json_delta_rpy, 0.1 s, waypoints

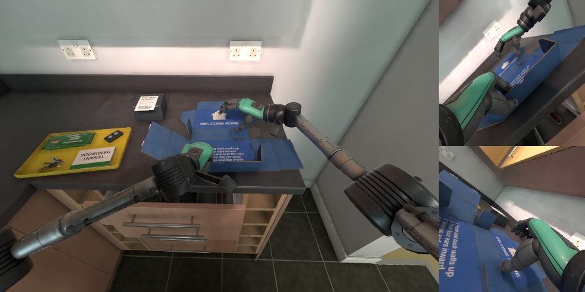R 667 -17 59, 26 61 -74, 30 68 67, 78, tips 15 1 125, 21 94 126, 4 94 125, -13 95 122, -27 93 108. L 448 55 41, 30 -3 -95, -93 21 -30, 0, tips 16 -41 123, 21 -54 126, 5 -51 124, -12 -47 121, -28 -50 109. Base. Head 2 40. Camera 111 3 455, 72 3 -69, 4 -100 0

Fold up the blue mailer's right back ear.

{"right": {"position": {"x": 2.5, "y": -60.7, "z": 41.1}, "rotation": {"roll": 0.2, "pitch": 0.0, "yaw": -0.3}, "grip": 0.82, "thumb": {"thumb_x": 0.1, "thumb_y": -2.1, "thumb_z": -1.2}, "middle": {"middle_x": 0.0, "middle_y": 0.2, "middle_z": 0.0}, "ring": {"ring_x": 0.0, "ring_y": 0.2, "ring_z": 0.0}, "little": {"little_x": -0.6, "little_y": 2.6, "little_z": -0.8}}, "left": {"position": {"x": 0.9, "y": 0.2, "z": -4.4}, "rotation": {"roll": 0.2, "pitch": 0.9, "yaw": -0.2}, "thumb": {"thumb_x": -0.9, "thumb_y": -31.1, "thumb_z": -16.9}, "index": {"index_x": -2.9, "index_y": 25.9, "index_z": -13.9}, "middle": {"middle_x": 0.0, "middle_y": 3.0, "middle_z": -1.0}, "ring": {"ring_x": 0.4, "ring_y": 2.1, "ring_z": -0.9}, "little": {"little_x": 0.2, "little_y": -0.7, "little_z": 0.0}}, "base": {"forward": -0.3, "left": 0.1, "turn_left": 0.0}, "head": {"pan": -0.1, "tilt": -0.1}}
